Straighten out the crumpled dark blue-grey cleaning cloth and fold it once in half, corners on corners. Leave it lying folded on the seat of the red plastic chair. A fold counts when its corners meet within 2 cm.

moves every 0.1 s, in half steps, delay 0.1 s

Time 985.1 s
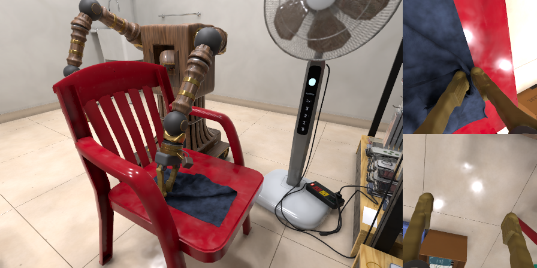C525 R355598504500600500583500444100e377476539 L471614386483593469447464423011e507507452

L495484496
L496474499500500500507
L499458504
L505446510500498500500
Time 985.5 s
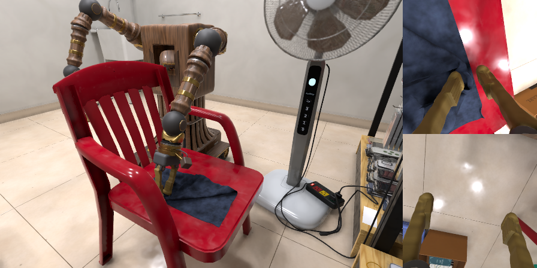C525 R355598504500600500583500444100e377476539 L470612384483593469448464423021e507508452

L513444520503490499500
L522452532507482498500
L532466545513470499500
L541478555518462498504
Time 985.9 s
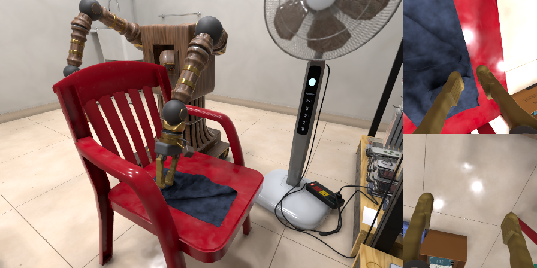C525 R355598504500600500583500444100e377476539 L472605387485594470452466419021e507499453

L547484561522458498500
L550488565523456496500
L551490567523454496500
L551490567523454496500
